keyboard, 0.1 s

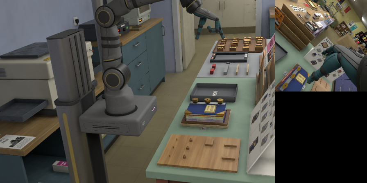R 250 263 1265, 0 100 0, 95 0 -32, 59, tips 13 -10 103, 13 86 105, 5 36 63. Base. Camera 588, -3 34 94, 99 10 0

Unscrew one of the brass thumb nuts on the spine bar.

> d6 f7 s9 e5 x15 thumb 0 2 0 index 0 -3 0
